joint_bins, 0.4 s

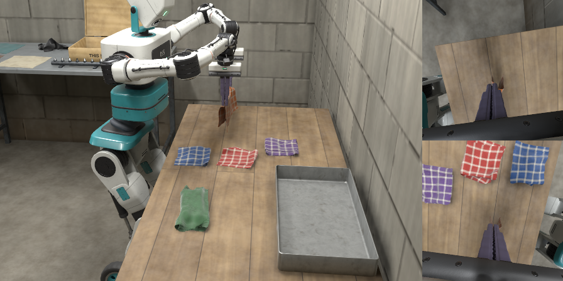R joints 100 11 -87 93 100 -94 -18, 415 12 161, 0 1 -100, -98 -18 -1, 2. L joints 126 60 -115 122 108 -87 -22, 370 257 162, 0 0 -100, 98 18 0, 1. Torso joints 333. Base. Camera 914 -1910 876, -25 88 -41, 96 28 0

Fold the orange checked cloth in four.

129 155 133 171 133 126 145 0 130 116 138 152 137 134 162 0 128 128 128 128
